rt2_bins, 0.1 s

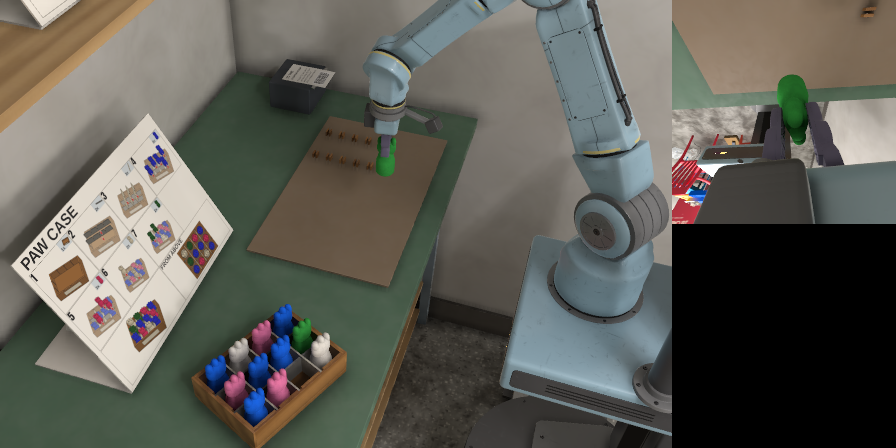R 497 -129 985, 0 -1 -100, 16 -99 1, 23. Base. Camera 202 998 1866, 24 -69 -68, -94 -34 1

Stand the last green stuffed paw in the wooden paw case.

0 127 148 128 128 128 139 191 128 128 128
